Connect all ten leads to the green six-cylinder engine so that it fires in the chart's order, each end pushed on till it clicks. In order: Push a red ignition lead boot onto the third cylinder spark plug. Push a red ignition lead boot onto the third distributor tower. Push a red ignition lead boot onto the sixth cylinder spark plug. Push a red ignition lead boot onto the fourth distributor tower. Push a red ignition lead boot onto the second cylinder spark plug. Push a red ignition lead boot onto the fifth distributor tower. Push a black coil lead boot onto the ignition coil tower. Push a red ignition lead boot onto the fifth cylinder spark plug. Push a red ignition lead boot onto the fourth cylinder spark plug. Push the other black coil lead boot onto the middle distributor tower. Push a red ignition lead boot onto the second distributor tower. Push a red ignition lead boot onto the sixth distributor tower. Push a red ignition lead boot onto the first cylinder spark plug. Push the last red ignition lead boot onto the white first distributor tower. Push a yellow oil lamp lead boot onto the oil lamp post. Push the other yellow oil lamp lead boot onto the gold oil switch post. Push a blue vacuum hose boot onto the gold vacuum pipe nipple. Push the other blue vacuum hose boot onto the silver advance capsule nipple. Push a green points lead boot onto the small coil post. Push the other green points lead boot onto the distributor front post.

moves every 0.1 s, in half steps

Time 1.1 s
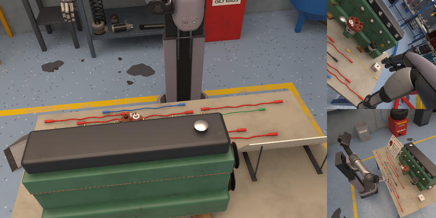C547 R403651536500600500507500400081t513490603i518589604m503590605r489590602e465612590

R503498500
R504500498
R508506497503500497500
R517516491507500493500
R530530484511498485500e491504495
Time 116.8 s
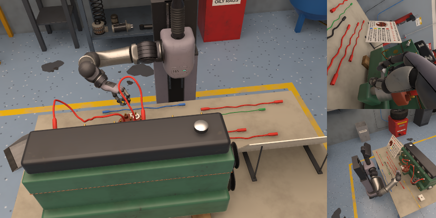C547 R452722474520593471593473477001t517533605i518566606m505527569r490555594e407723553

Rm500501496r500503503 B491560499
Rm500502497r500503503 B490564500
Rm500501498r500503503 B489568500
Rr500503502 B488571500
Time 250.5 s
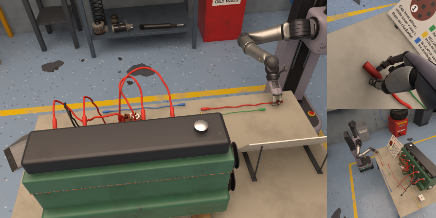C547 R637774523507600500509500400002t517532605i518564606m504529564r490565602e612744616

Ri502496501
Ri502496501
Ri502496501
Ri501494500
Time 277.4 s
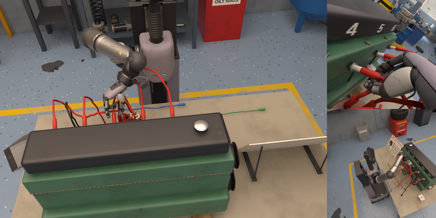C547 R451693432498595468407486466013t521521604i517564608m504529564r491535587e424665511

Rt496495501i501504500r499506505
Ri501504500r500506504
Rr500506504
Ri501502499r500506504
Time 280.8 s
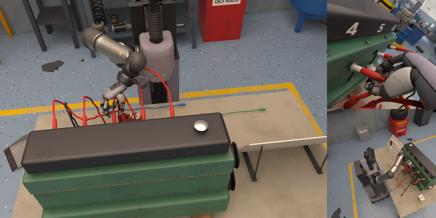C547 R451693432498595469407487466012t519520605i518561605m504529564r489561602e424665511

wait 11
R504498501
R503492503
R506484505
R507472507
R509458511e510494504
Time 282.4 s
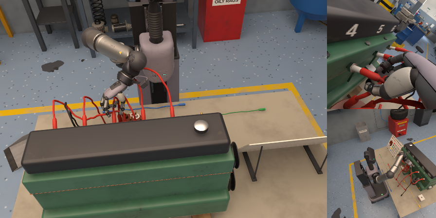C547 R451692432498595469407487466013t519519605i518561605m504529564r489562602e425665511

R512442514e516490506
R513436515t499499500e519488506
R510450512
hold
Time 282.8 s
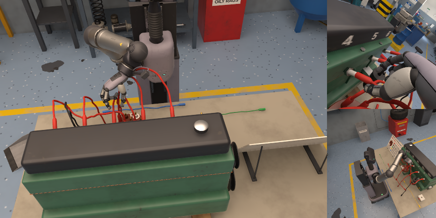C547 R453683434498595469407487466015t518517605i518561605m504529564r489562602e427663512

R504486504
hold
hold
hold
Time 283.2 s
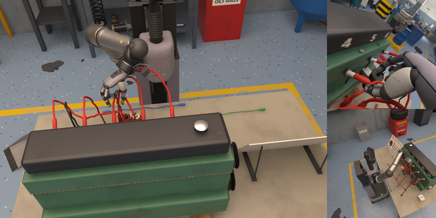C547 R453682435498595469407487466015t517517605i518561605m504529564r489562602e428663512

R500466524499486507500t495503500i502497500m500503516r501484491
R496432545498470511500m501526539r502470465
R495402565496458516500m501529537r502475458
R492390574497454519500m501522521r501488468e462482563
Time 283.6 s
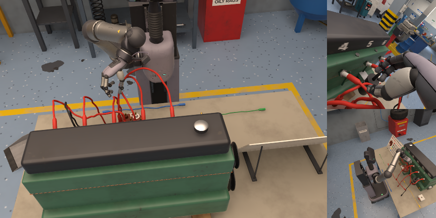C547 R452672441497594467414481453023t513520605i520559605m505552602r491533566e425661517

R494388575497452521500m501512507r501499484e465486560
R495388574497452521500m500505502r500500494e469488555
R495386574497452521500e476490554
R494386575497452521500e481490550
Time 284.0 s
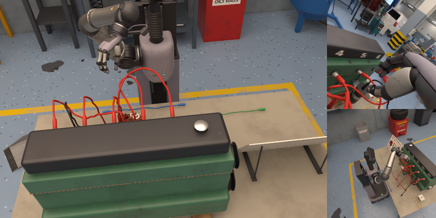C547 R451655452496593465431472433026t513520605i520559605m505559605r491533556e420658526

R494386575497452521500e488490546
R493390573497452521500e491492540
R489412568498452523500e480500528
R483442563497452524500e463514517
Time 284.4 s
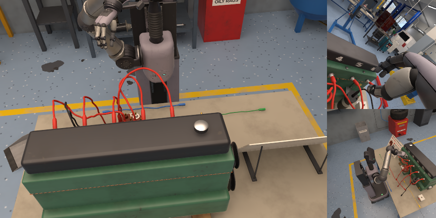C547 R450639463494592462454464419026t513520605i520559605m505559605r491533556e418657533

R473494551497452524500e429538506
R462540539498452523500e403566493
R453580530498452523500e386594480
R449602526500454524500e384614473
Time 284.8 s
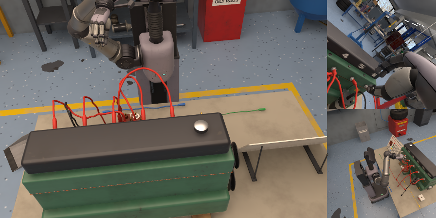C547 R444645469493591459482459411026t513520605i520559605m505559605r491533556e405665533

R447614525500454524500e391626477
R446616527500454524500e402632492
R446618527500454524500
R445618525500454524500
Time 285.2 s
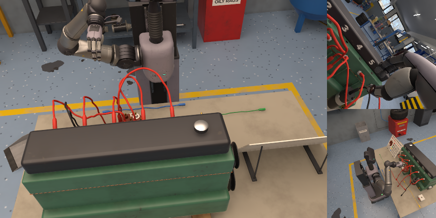C547 R435663473491590457510457410026t513520605i520559605m505559605r491533556e389685531

R446618524501454525500
R446618524501454525500
R449618524501454525500
R449618524501454525500
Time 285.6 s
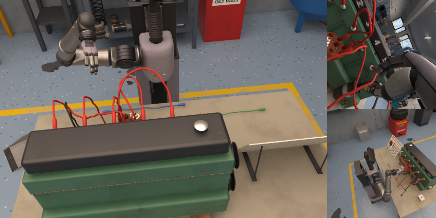C547 R426681477490588454537461416026t513520605i520559605m505559605r491533556e380705538

R449618524500454527500
R446618524500454527500
R446618524500454527500
R446618524501456528500
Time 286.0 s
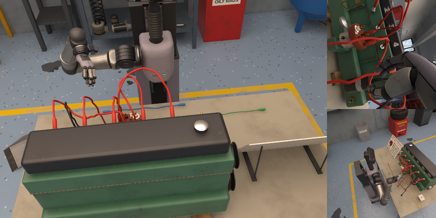C547 R417699480489587452561468428026t513520605i520559605m505559605r491533556e378726547

R447618522501456528500
R449618524501456528500
R447618522501456528500
R446618524503456530500
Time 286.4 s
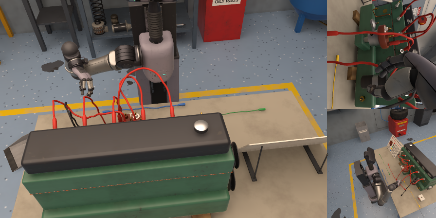C547 R409718484487585449580479444026t513520605i520559605m505559605r491533556e382743556

R446618524503456530500
R446618524503456530500
R447618522501456531500
R447620522501456531500e531526558
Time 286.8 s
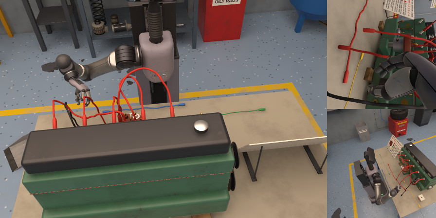C547 R400736487486584447593493465026t513520605i520559605m505559605r491533556e388753565

R447618522501456531500e527516557
R449614524503458530500e520502556
R463582517501470523500e513498539
R478548510
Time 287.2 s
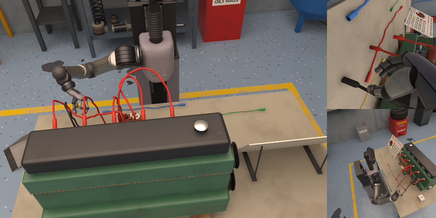C547 R392753491486582445599507485026t513520605i520559605m505559605r491533556e392755573

hold
hold
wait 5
R503498497
hold
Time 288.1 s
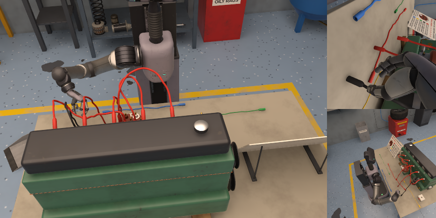C547 R392754491485582445599508486026t513520605i520559605m505559605r491533556e392755574

hold
hold
hold
R500522492504500501500t500498499i500502500m500502500
R498544485507500501500
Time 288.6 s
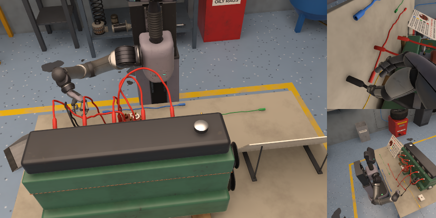C547 R392754490485582445599509486026t513520605i520559605m505559605r491533556e392754574

R496560478508500500500t500498500i500502500
R493564475508500500500
R495554473
R495542473504500501500
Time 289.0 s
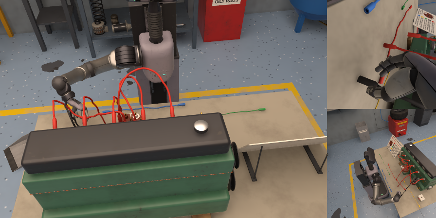C547 R390765487485585449599509487030t512518605i520561605m505561605r491533556e391754574

R496530472e495502485
R495522473
R498514479
hold
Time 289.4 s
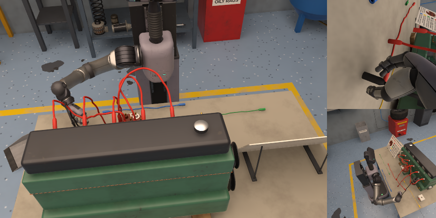C547 R390768483485585450599509487030t512518605i520561605m505561605r491533556e390754571

hold
hold
hold
Rt501513500i498494501m498493501r500499495
Rt502515500
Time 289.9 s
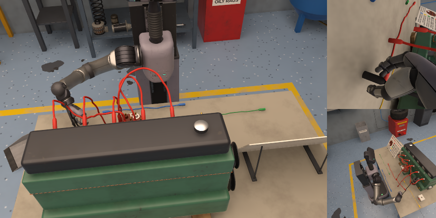C547 R390768482485585450599509487027t513520605i519560606m505560605r491533555e390754571

Rt502516499i498493500m499492500r500499495
Ri499494499m500496499r500499497
Rt501507498i500495499m500497499
Rt501511496i500493498m500496498
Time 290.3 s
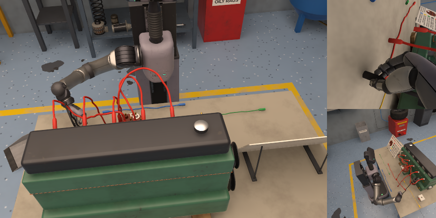C547 R390768482485585450599509487010t514532605i518554606m503554606r491532550e390754571

Rt500513495m500494498
Rt500515494m500493497
Rt500517493m500492497
Rt499519492m500491496
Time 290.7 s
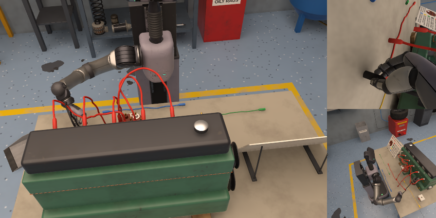C547 R390768482485585450599509487008t514534604i518555606m503554606r491532550e390754571

Rt499520491m501490496
hold
hold
hold
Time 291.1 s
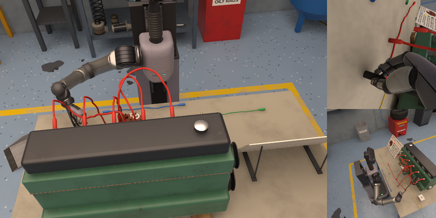C547 R390768482485585450599509487007t514534604i518555606m503554606r491532550e390754571

R503472500t496504498m501497499
R504444501t496506498m501496499
R510412504497502500500t496508497m501494498
R516392506497504500500t498513495m500492497e481478477
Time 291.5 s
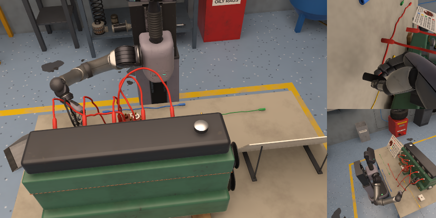C547 R390760483485585449599509486009t510532605i518553606m504554606r491532550e389752570

R519376509497506500500t500517494m500491497e477474468
R523366510497506500500t501521492m500490496e474468460
R523360510497506500500
R525358512497506500500
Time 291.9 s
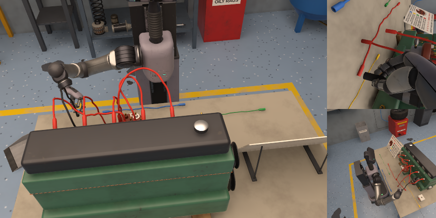C547 R393740484483584448598509482008t510534604i518554606m503554606r491532550e385747565

R525358512496506499500t499506497m500496498
R526358510496506499500t500508496m501494498
R527358509496506499500t501511494m501492496
R529358504497506500500t502515493m501491496
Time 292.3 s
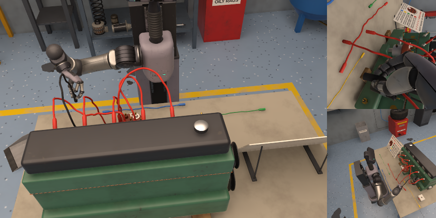C547 R397718486482583447597508479008t511532604i518553606m504554606r491532549e380737557

R530358497497506500500t503519491m500489495
R531358490496506499500t504522491
R532358483496506499500
R533360479496506499500
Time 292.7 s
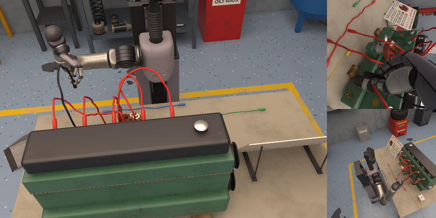C547 R401696484480582446597507476007t513535603i518555606m503554606r491532549e378723547

R534360477497508500500
R534360477496508499500m501496499
R534360477496508499500m502495499
R537364474494506500500i499491498m502492498
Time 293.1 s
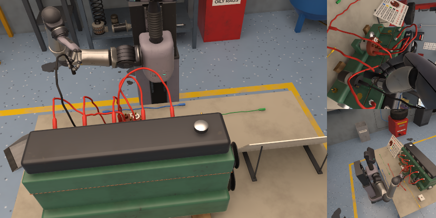C547 R405674481479581446596506472007t514537603i518557606m504556607r491532550e380705537

R545380468494502500500t500517492m502489496
R557402458494498500500i499489497
R577438445493492499500
R593468433491488498500
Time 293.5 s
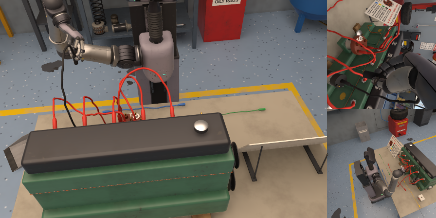C547 R414660474480580443596505473007t514537603i518557606m505557607r491532550e387690530

R604492424491484498500
R605504423491482498500
R582506442
R549504467496490499500
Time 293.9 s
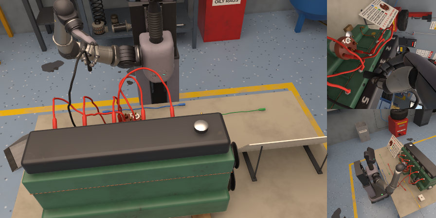C547 R429660463485578439598503481007t514537603i518556606m505557607r491532549e391686525

hold
hold
hold
R503500500
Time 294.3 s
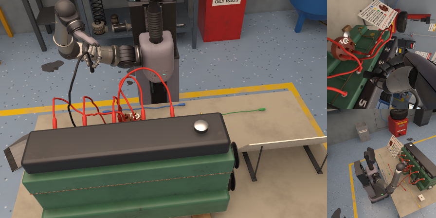C547 R430660462487577438598503482007t514537603i518556606m505557607r491532549e392685524

hold
hold
hold
B499501500
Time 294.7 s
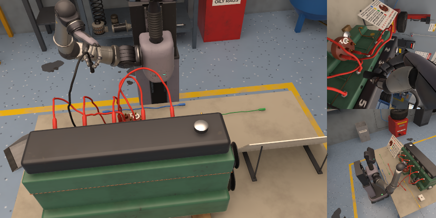C547 R430660462487577438598503482007t514537603i518556606m505557607r491532549e391685524

B496510500
B490524500
B483538499
B479547499
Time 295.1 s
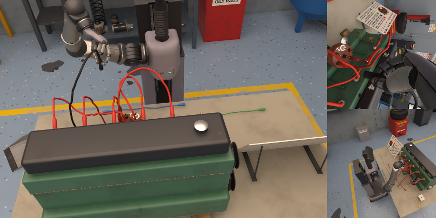C547 R438661466487578438598503482007t514536603i518556606m505557607r491532549e399685528

B478549499
B481543499
B486530499
B493515500
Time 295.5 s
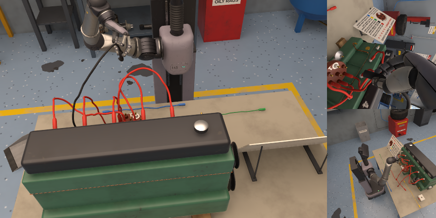C547 R456660478486577438598503482007t514536603i518556606m505557607r491532549e416686538

hold
hold
hold
hold
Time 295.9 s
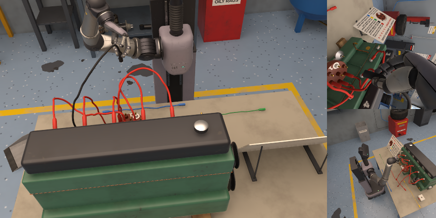C547 R455660477487578438598503482008t514536603i518556606m505557607r491532549e417686539

hold
hold
hold
hold
